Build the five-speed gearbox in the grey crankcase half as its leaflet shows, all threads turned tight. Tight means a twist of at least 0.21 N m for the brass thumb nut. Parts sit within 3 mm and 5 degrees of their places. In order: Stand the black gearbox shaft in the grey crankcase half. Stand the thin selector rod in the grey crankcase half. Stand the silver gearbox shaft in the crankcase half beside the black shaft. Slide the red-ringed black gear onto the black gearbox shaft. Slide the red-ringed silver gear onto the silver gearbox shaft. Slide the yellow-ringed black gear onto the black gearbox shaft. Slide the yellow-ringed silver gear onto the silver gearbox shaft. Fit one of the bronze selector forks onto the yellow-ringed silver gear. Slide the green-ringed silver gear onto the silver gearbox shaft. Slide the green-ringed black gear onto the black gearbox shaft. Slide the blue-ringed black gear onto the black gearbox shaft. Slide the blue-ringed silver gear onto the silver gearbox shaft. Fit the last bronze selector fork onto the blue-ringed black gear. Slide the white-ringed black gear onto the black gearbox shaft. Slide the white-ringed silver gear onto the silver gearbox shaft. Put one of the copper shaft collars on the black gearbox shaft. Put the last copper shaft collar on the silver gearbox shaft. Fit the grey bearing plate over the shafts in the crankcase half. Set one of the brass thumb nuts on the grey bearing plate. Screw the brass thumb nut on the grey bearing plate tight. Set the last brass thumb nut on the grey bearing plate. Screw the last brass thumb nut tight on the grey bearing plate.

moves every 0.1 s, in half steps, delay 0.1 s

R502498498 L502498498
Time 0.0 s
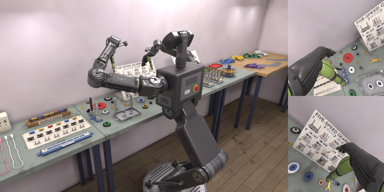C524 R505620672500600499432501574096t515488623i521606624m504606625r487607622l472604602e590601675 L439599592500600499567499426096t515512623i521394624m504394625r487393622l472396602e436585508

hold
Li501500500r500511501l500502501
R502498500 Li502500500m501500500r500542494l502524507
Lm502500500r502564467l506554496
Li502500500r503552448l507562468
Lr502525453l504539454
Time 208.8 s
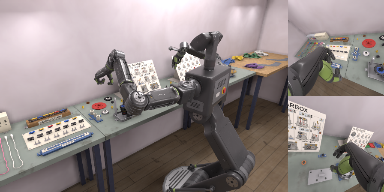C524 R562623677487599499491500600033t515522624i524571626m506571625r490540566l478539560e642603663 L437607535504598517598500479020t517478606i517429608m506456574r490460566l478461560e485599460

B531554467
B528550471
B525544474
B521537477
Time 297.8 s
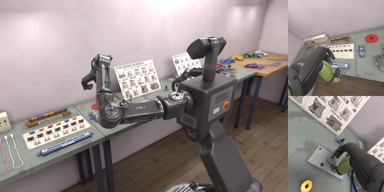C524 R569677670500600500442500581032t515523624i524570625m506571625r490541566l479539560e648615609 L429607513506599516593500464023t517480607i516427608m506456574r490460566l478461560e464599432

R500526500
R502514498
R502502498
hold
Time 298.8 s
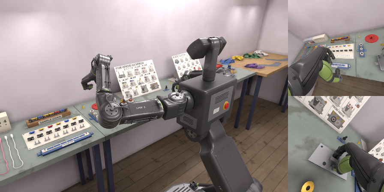C524 R570682670500600500443500582024t515527624i524566625m506566625r490541566l479539560e647617609 L429607513506599516593500464023t517480607i516427608m506456574r490460566l478461560e464599432

Rt500504500i500495500m500495500
Rt500504500i500495500m500495500
Rt500504500i500494500m500495500
Rt500504500i500494500m500495500
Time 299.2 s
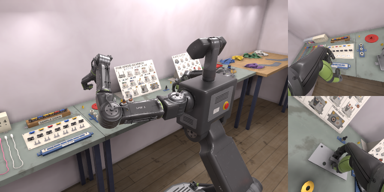C524 R569682670500600500443500582014t515532624i524561626m506561625r490541566l479539560e647617609 L429607513506599516593500464023t517480607i516427608m506456574r490460566l478461560e464599432

Rt500504500i500499500m500500499
Rt500506498i499496498m500497498
R502500498t501518493i498491496m499492496r500500497l500500498
Rt503528488i497485494m499486494
Rt503529487i497484494m499486494l501500497
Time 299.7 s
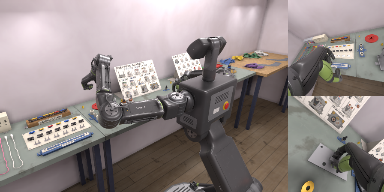C524 R569682670500600500443500582010t515534624i524559625m506559625r490541566l479539559e647617609 L429607513506599516593500464023t517480607i516427608m506456574r490460566l478461560e464599432

Rm499486493r500500497
Rt504529487l501501498
Rr499500497l500500498
R502494500r499500497l500500498
R502486500
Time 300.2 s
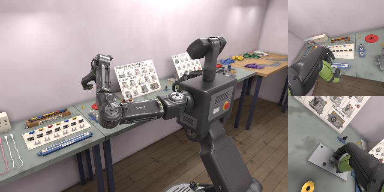C524 R569682670500600500443500582008t515535624i523558625m506558625r490541561l479540556e647617609 L429607513506599516593500464023t517480607i516427608m506456574r490460566l478461560e464599432

R500474500r500501497l500501498
R500466498
R502470498
R502482498r500501498l500501498
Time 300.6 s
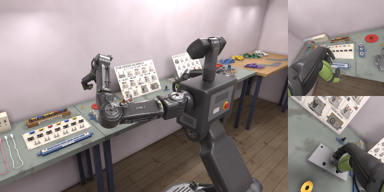C524 R569678670500600500443500582008t515535624i523558626m505558625r490541558l478541553e647616609 L429607514506599516593500464023t517480607i516427608m506456574r490460566l478461560e464599432

hold
hold
hold
hold
R489476486
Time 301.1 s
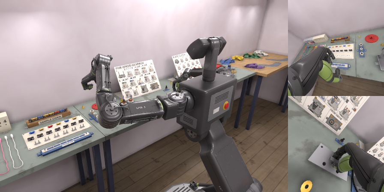C524 R570677670500600500443500582008t515535624i523558626m505558625r490542556l478542551e648615609 L429607514506599516593500464023t517480607i516427608m506456574r490460566l478461560e464599432

R477456473502498502500
R462440458
R454436446500498500500e488476507
R441432439
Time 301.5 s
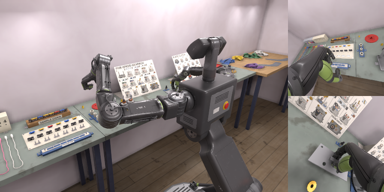C524 R565670665499600501442499582008t515535624i523558626m505558625r490542556l478542551e648613609 L429607514506599516593500464023t517480607i516427608m506456574r490460566l478461560e464599432

R439436435500498500500
R437442431
R437442431500498500500
R437446431
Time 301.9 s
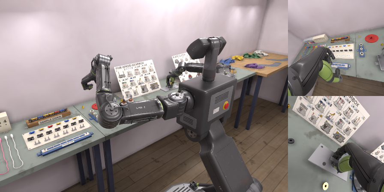C524 R554658654499600501441499581008t515535624i523558626m505558625r490542556l478542551e642609612 L428607513506599516593500464023t517480607i516427608m506456574r490460566l478461560e464599432

R435448429500498500500t503528487i498484493m500487494r500501499e446476512
R435452427
R435454427500498500500
R433458427500498502500
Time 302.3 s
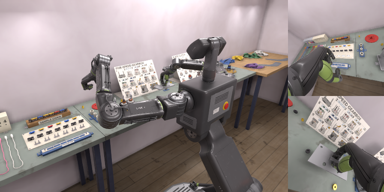C524 R538646637500600501440499580008t515535624i525557625m506558625r490543556l478542551e630605614 L428607513506599516593500464023t517480607i516427608m506456574r490460566l478461560e464599432

R433462427
R431464425
R431468425500498500500e418478492
R431472425e415476486
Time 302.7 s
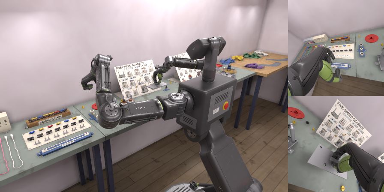C524 R522638621499600501439498580008t515535624i525557625m507558625r490543556l478542551e614602614 L428607513506599516593500464023t517480607i516427608m506456574r490460566l478461560e464599432

R431474425500498502500e415476480
R431480423
R431482423
R431486423500498500500
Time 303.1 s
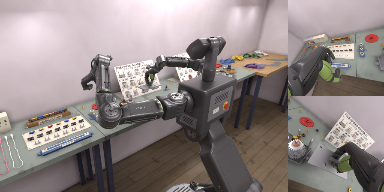C524 R507634604499600501438498579008t515535624i525557625m507559625r490543556l478542551e596597610 L428608513506599516593500464023t517480607i516427608m506456574r490460566l478461560e464599432

R430492421
R428498421502498502500e414490448
R429502423e419492443
R433508427500498502500e425498441
